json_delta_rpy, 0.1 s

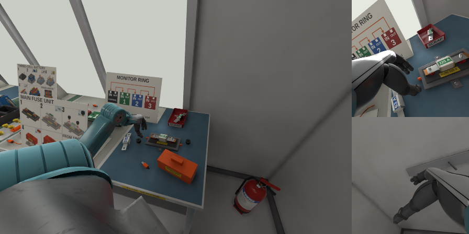R 522 -306 358, 84 31 -44, 34 -94 -1, 96, tips 15 -12 123, 21 106 124, 4 106 125. L 343 521 88, 11 -16 -98, -76 -65 2, 46, tips 15 -16 125, 21 -78 126, 4 -77 125. Base. Head 44 38. Camera 118 60 562, 57 55 -61, 69 -72 0

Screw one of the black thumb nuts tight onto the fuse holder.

{"left": {"position": {"x": -6.6, "y": 6.3, "z": -9.1}, "rotation": {"roll": 2.4, "pitch": 1.6, "yaw": 1.3}}}
